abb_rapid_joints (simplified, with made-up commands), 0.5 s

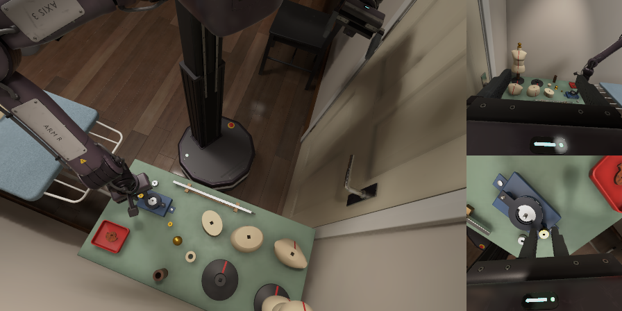R joints -43 80 -17 93 -29 -10 -84, 189 -497 64, 0 0 -100, -20 -98 0, 23. L joints -38 29 38 140 -65 31 -135, 326 149 483, 40 -91 -7, -91 -41 10, 110. Torso joints 930. Base. Camera 500 -417 886, -26 31 -92, 63 77 8
T_ROB_R: MoveAbsJ [-43.4,79.9,-17.0,93.2,-29.1,-10.1,-83.8], v10, fine, tool0;
T_ROB_R: g_MoveTo 23.2;
T_ROB_L: MoveAbsJ [-37.9,28.8,38.3,140.4,-64.7,30.5,-135.3], v10, fine, tool0;
T_ROB_L: g_MoveTo 110.0;
Set_torso [930.5];
Set_base [0.0,0.0,0.0];

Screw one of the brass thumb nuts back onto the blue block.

T_ROB_R: MoveAbsJ [-40.1,81.2,-21.4,93.1,-28.4,-9.3,-104.9], v40, fine, tool0;
T_ROB_R: g_MoveTo 8.2;
Set_base [0.0,0.1,0.0];
